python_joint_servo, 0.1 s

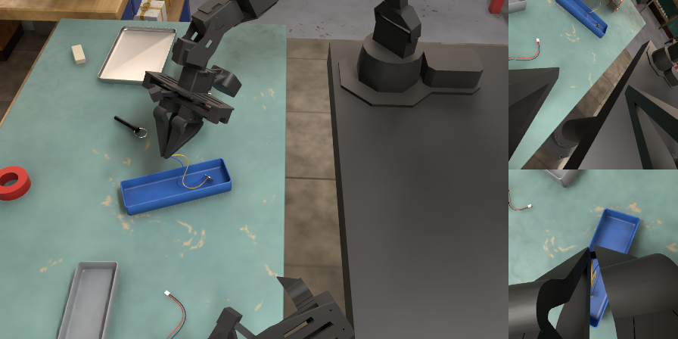R joints 39 19 90 17 38 153, 467 -98 102, 31 49 -81, 83 -56 -2, 5. L joints 28 -16 133 70 43 111, 315 189 161, 19 -82 -54, -81 -44 38, 66. Camera 305 460 678, 3 -67 -74, -100 -5 0
right.servo_j([0.673, 0.333, 1.566, 0.301, 0.671, 2.664])
right.gripper.move(0.005)
left.servo_j([0.485, -0.276, 2.314, 1.228, 0.743, 1.936])
left.gripper.move(0.066)

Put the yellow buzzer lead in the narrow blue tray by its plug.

right.servo_j([0.671, 0.441, 1.461, 0.256, 0.712, 2.706])
right.gripper.move(0.000)
